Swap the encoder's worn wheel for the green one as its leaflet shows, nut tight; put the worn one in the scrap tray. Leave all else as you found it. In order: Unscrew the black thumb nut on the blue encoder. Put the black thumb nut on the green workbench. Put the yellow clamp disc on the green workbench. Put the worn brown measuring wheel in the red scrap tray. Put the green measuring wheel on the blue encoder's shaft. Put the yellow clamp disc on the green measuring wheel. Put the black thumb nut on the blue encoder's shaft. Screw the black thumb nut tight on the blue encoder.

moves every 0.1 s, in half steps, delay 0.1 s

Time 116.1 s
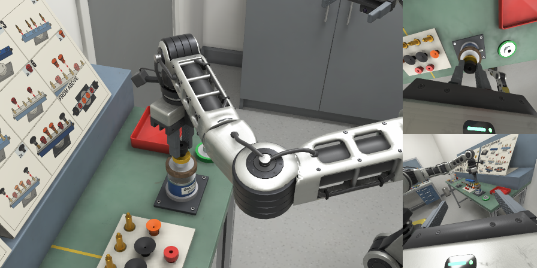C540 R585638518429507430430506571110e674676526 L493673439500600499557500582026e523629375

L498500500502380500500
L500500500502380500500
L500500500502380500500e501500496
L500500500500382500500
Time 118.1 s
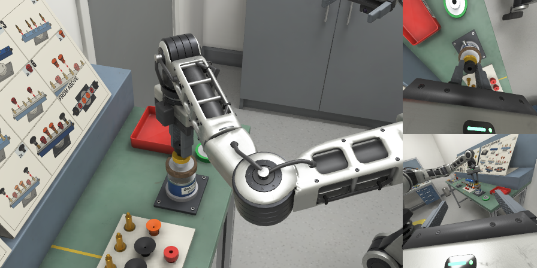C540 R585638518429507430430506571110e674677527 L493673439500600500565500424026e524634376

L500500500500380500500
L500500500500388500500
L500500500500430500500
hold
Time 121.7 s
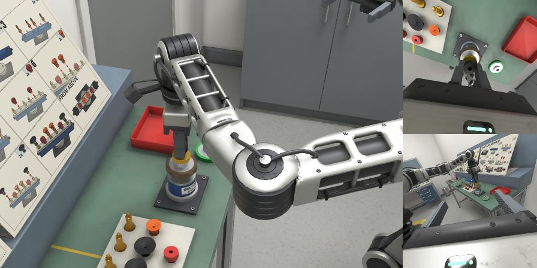C540 R585638518429507430430506571110e674677527 L493673439500600500511500599026e523629375

L500500500500450500500
L500500500500404500500
L500500500500384500500e500500500
L500500500500380500500
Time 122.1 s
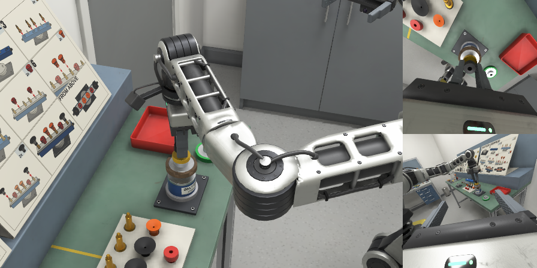C540 R585638518429507430430506571110e674677527 L493673439500600500475500597026e523629375

L500500500500380500500
L500500500500380500500
L500500502500380500500
L500500502500380500500e500500502
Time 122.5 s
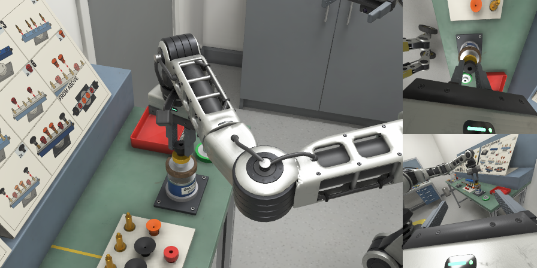C540 R585638518429507430430506571110e674677527 L493673439500600500409500541026e523630375

L500500502500380500500
L500500502500380500500
L500500500500380500500
L500500502500380500500
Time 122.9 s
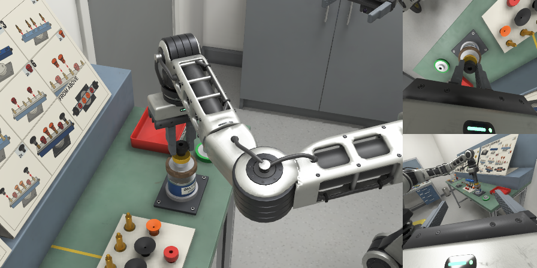C540 R585638518429507430430506571110e674677527 L493673439500600500411500454026e523631375

L500500502500380500500e500500502
L500500502502380500500
L500500500502378500500
L500500500500378500500
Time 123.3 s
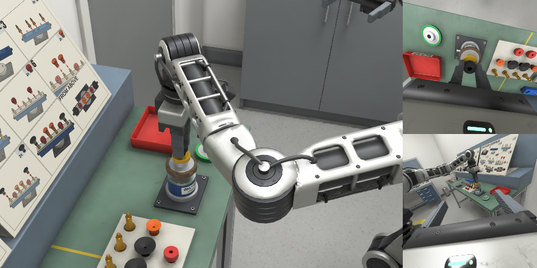C540 R585638518429507430430506571110e674677527 L493673439500600500480500402026e523632375

L500500500500380500500
L500500500502380500500
L500500500502380500500e500502500
L500500500500380500500
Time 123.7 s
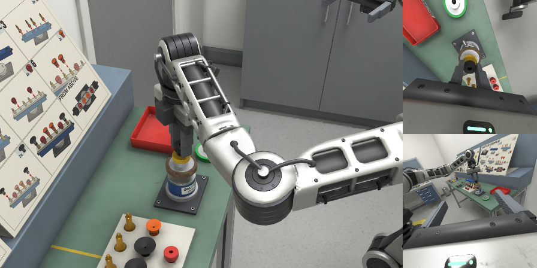C540 R585638518429507430430506571110e674677527 L493673439500600500565500424026e524634376

L500500500500380500500
L500500500500388500500
L500500500500430500500
L500500500500474500500
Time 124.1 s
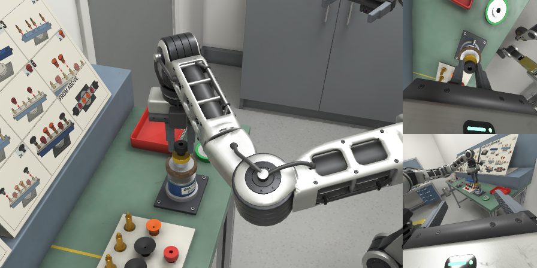C540 R585638518429507430430506571110e674677527 L493672439500600500600500500026e524635377

hold
hold
L500500500500500500515
L500500500500500500509
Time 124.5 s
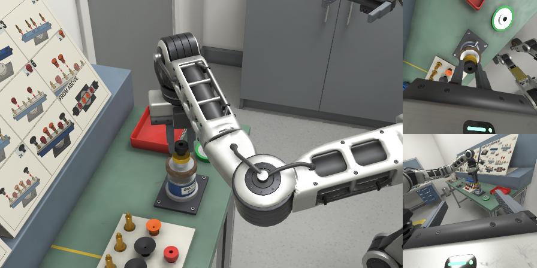C540 R585638518429507430430506571110e674677527 L493672439500600500599500512026e524636377

L500500500500508500500
L500500500500550500500
L500500500500594500500e499490496
L500500500500616500500
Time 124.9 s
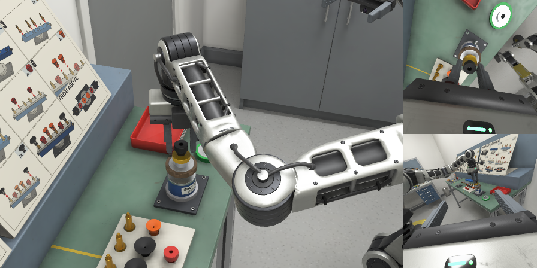C540 R585638518429507430430506571110e674677527 L493673439500600500600500497035e524636377

L500498500500620500500
L500500500500620500500
L500500500500620500500
L500500500500620500500e499488494
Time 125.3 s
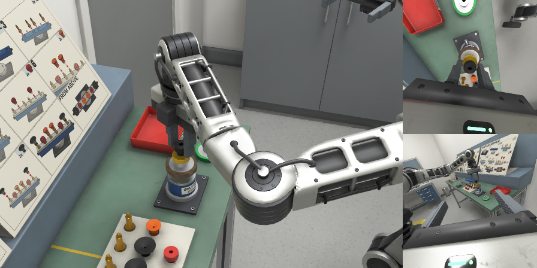C540 R585638518429507430430506571110e674677527 L493672439500600499561500421035e524634376

L500500500500620500500
L500500500500620500500
L500500500500620500500
L500500500500620500500
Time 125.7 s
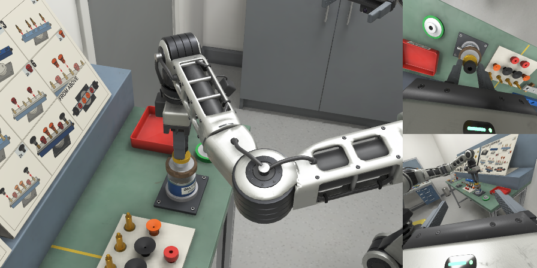C540 R585638518429507430430506571110e674677527 L493672439500600500476500403035e523632375

L500500500500620500500
L500500500500620500500e499490498
L498500500500620500500
L500500500500620500500
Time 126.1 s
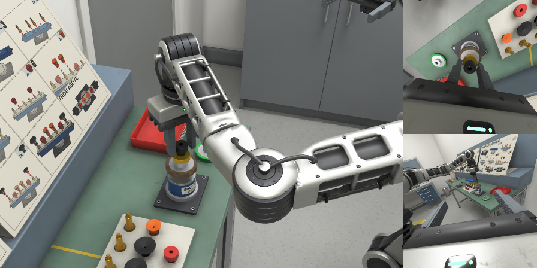C540 R585638518429507430430506571110e674677527 L493672439500600500409500458035e523631375

L500500500500620500500
L500500500500620500500
L500500500500620502500e498490501
L500500500500622502500
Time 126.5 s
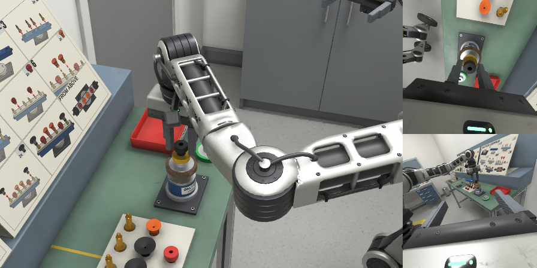C540 R585638518429507430430506571110e674677527 L493672439501600500410500544035e523630375

L500498500500620500500
L500500500500620500500
L500500500500612500465
L500500500500570500500
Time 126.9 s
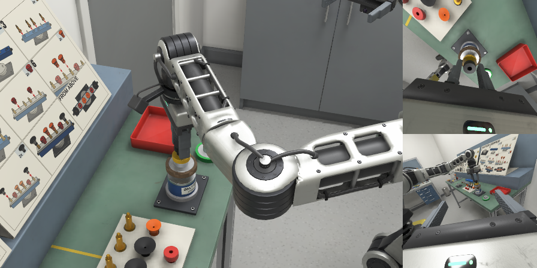C540 R585638518429507430430506571110e674677527 L493672439500600500479500598035e523629375

L500500500500526500500
hold
L500500500500492500500
L500500500500450500500e500498498
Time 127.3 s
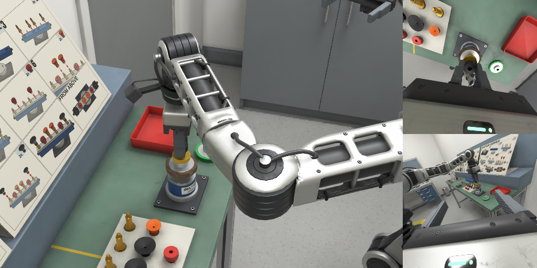C540 R585638518429507430430506571110e674677527 L493672439500600500511500599026e523629375

L500500500500404500500
L500500500500384500500
L500498500500380500500
L500498500500380500500e500500500
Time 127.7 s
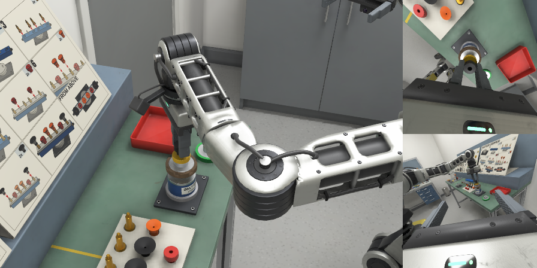C540 R585638518429507430430506571110e674677527 L493672439500600500454500589026e523629375

L500498502500380500500
L500498502500380500500
L500498502500380500500
L500498502500380500500e500500502
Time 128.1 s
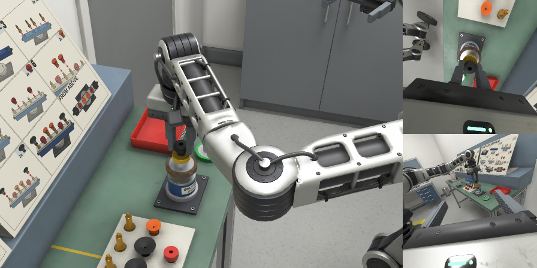C540 R585638518429507430430506571110e674677527 L493672439500600500402500520026e523630375

L500498502502380500500
L500498502502380500500
L500498502500380500500
L500498502500380500500
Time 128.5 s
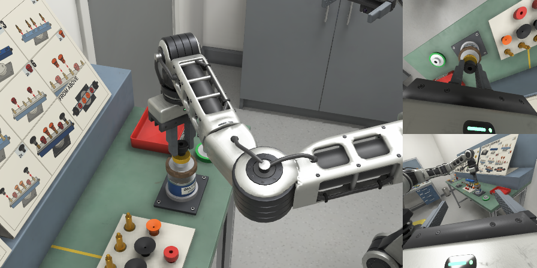C540 R585638518429507430430506571110e674677527 L493672439500600500423500436026e523631375

L500498502502380500500
L500498500502378500500e500502500
L500498500500378500500
L500498500500380500500
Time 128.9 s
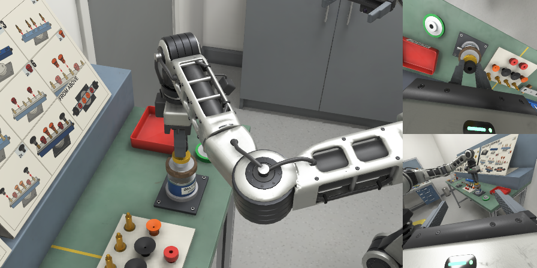C540 R585638518429507430430506571110e674677527 L493672439500600500503500400026e523633376

L500498500500380500500
L500498500500380500500e500500500
L500498500500380500500
L500498500500380500500
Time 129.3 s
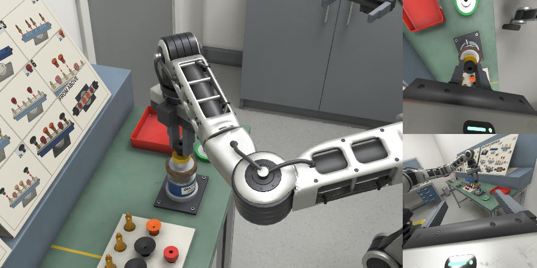C540 R585638518429507430430506571110e674677527 L493672439500600500580500440026e524634376

L500498500500388500500
L500498500500430500500
L500498500500474500500
hold
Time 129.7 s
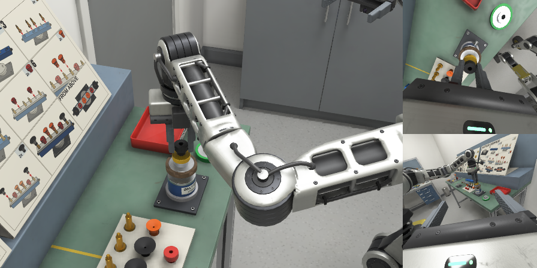C540 R585638518429507430430506571110e674677527 L493672439500600500600500510026e524635377

hold
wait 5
L500498498500500500514
L500498498500500500509
hold
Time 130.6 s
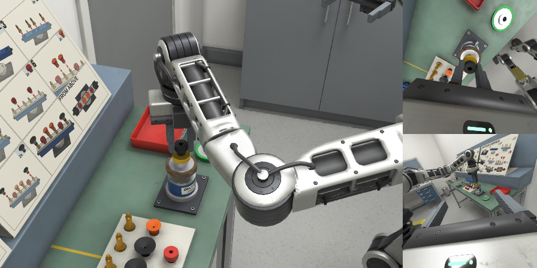C540 R585638518429507430430506571110e674677527 L493672439500600500599500512031e524635377

hold
L500500502500526500500
L500500500500574500500
L500500500500608500500
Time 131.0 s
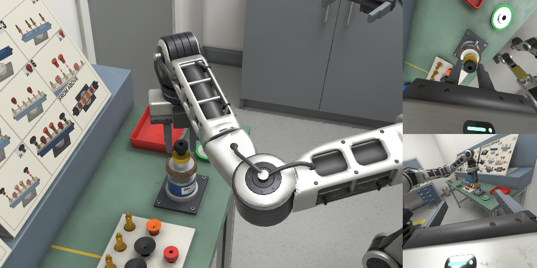C540 R585638518429507430430506571110e674677527 L493672439500600500600500504035e524635376

L500500500500620500500e499488496
L500500500500620500500
L500500500500620500500
L500500500500620500500
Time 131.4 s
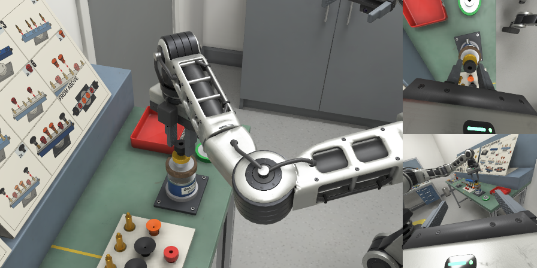C540 R585638518429507430430506571110e674677527 L493672439500600500570500428035e524633376

L500500500500620500500
L500500500500620500500
L500500500500620500500e499490496
L500500500500620500500
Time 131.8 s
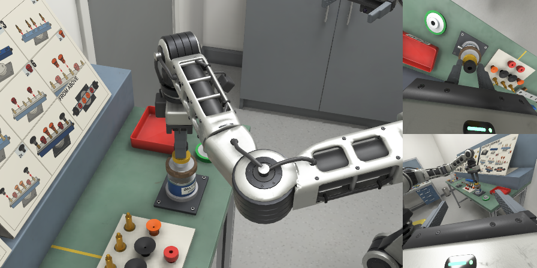C540 R585638518429507430430506571110e674677527 L493672439500600500487500401035e523633376

L500500500500620500500
L500500500500620500500
L500500500500620500500
L500500500500620500500e499488498
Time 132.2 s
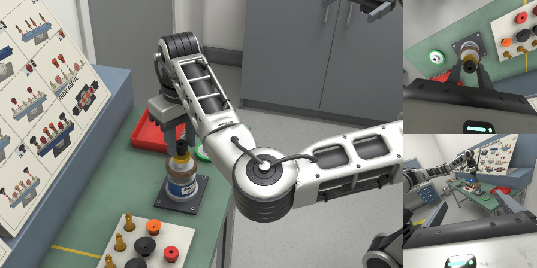C540 R585638518429507430430506571110e674677527 L493672439500600500415500448035e523631375

L500500500500620500500
L500498500500620500500
L500500500500620500500
L500500500500620500500
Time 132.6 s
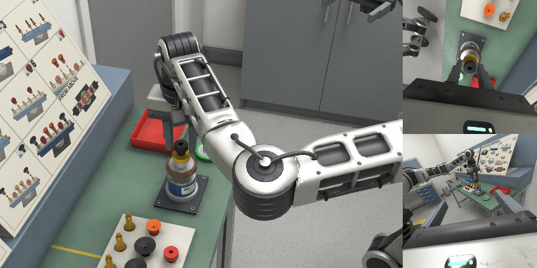C540 R585638518429507430430506571110e674677527 L493672439500600500406500534035e523629375

L500500500500620500500
L500500500500620500500
L500500500502620500500e499488498
L500500500502594500465
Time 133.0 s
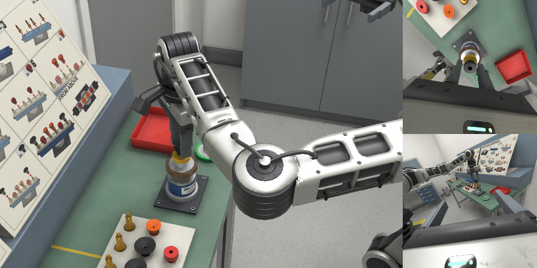C540 R585638518429507430430506571110e674677527 L493672439501600500468501595035e523629375

L500500500500546502500
hold
hold
L500500500500472500500
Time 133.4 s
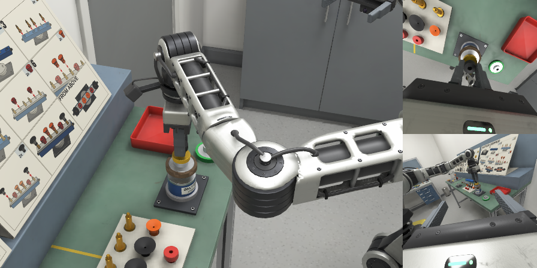C540 R585638518429507430430506571110e674677527 L493672439500600500511500599026e523628374

L500500500500426500500
L500500500500392500500
L500500500500382500500
L500500500500380500500
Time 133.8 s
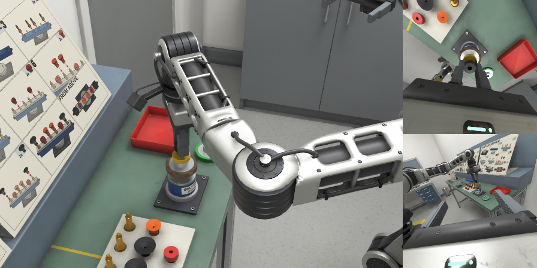C540 R585638518429507430430506571110e674677527 L493672439500600500464500593026e523629375

L500500500500380500500e500498498
L500500500500380500500
L500500500500380500500
L500500500500380500500
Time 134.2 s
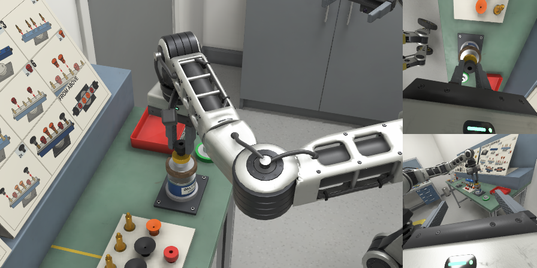C540 R585638518429507430430506571110e674677527 L493672439500600500405500531026e523629375

L500500500500380500500
L500500500500380500500
L500500500500378500500
L500500500500378500500e500498498
